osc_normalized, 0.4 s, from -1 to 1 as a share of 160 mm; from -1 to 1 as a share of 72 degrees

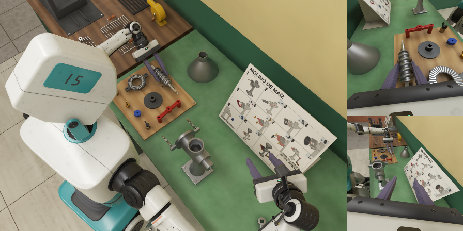R 341 -468 1157, 49 59 -64, 77 -64 0, 60. L 564 159 835, -17 -69 -71, -97 25 -1, 43. Base. Camera -42 -536 2096, 33 36 -88, 62 -78 -9

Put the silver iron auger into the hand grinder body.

[0.000, 0.000, 0.000, 0.000, 0.000, 0.000, 0.06, -0.002, -0.002, 0.190, 0.000, 0.000, 0.000, 0.48, 0.000, 0.000, 0.000]
